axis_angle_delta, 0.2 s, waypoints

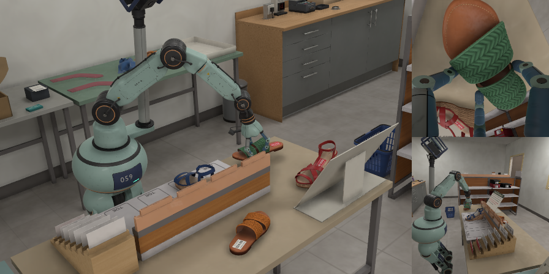R 384 485 72, 12 24 -96, -18 96 21, 81, tips 0 -51 147, 61 34 146, -22 10 143. Base. Camera 1747 -892 1049, -71 56 -42, 64 76 -6

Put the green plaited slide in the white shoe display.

position: -0.2 -4.5 1.1; rotation: 0.12 -0.01 -0.99 13.6; gripper: 6.6; thumb: 0.1 0.9 -0.1; index: -3.4 -2.4 -0.1; middle: 1.7 1.0 -0.5
base: 0.0 0.0 0.0
